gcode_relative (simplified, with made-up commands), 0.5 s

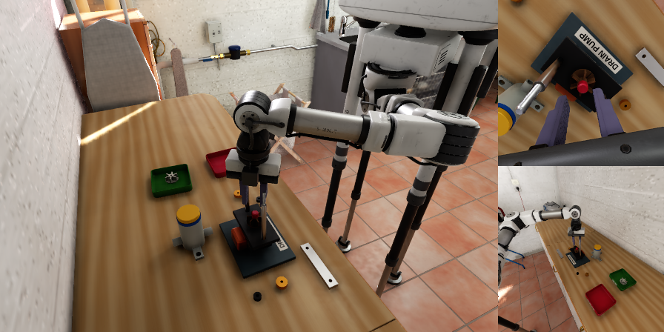R 738 -58 1076, 0 0 -100, -53 85 -1, 31. Base. Camera 1114 306 1561, -57 -57 -60, -70 72 -2

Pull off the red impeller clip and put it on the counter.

G91 G1 X-1.3 Y1.3 Z-13.7 A0.3 B0.0 C-0.1 S31.2
